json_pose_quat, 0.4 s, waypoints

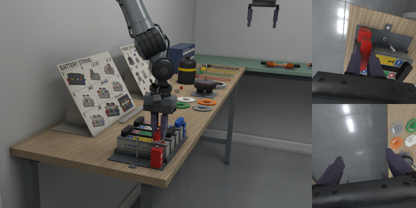R 320 18 423, 0 0 -100, 0 100 0, 94. L -302 252 108, 0 0 -100, -3 100 0, 19. Base. Camera -1301 -91 516, 90 32 -29, 34 -94 3
{"right": {"position": [0.320, 0.018, 0.423], "rotation": [0.000, 0.000, -1.000, 0.001], "gripper": 0.094}, "left": {"position": [-0.302, 0.252, 0.108], "rotation": [0.000, 0.015, -1.000, -0.001], "gripper": 0.019}, "base": [0.000, 0.000, 0.000]}

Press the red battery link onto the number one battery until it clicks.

{"left": {"position": [-0.302, 0.247, 0.099], "rotation": [0.001, 0.004, -1.000, 0.000], "gripper": 0.000}}
